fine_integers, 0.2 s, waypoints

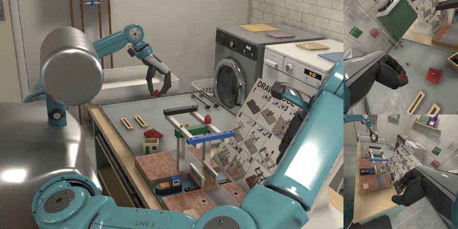R 507 -275 292, -27 27 -93, 71 71 0, 32, tips 15 23 124, 21 70 125, 4 70 125. L 525 493 147, -15 -5 -99, -95 30 13, 11, tips 15 -32 124, 21 -57 125, 4 -59 125. Base. Camera 45 -857 673, 34 85 -39, 93 -37 1
50734,-27546,29198,-10604,-25665,-2108,3192,1527,2331,12443,2089,7046,12515,431,7001,12530,52539,49327,14662,17727,-24052,-664,1105,1526,-3235,12409,2057,-5744,12516,395,-5935,12491,0,0,0

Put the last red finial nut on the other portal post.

50737,-27547,29203,-10607,-25667,-2114,3185,1543,2378,12440,2085,6985,12512,435,6991,12526,51877,44321,16189,18070,-22796,-919,0,1722,-4642,11999,2025,-4766,12145,422,-5562,12351,-4,-1,-1
